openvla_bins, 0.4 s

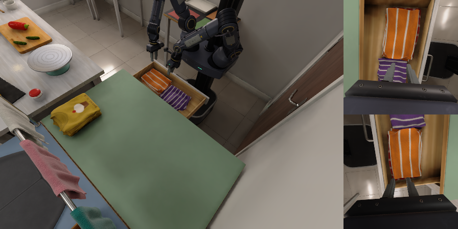R -138 -435 1277, -7 67 74, -64 54 -54, 30. L -11 -316 1216, -27 51 82, 61 -56 56, 30. Base. Camera 1747, 7 -51 -86

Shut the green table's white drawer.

129 123 95 134 134 125 78 135 146 82 135 134 125 77 128 128 128
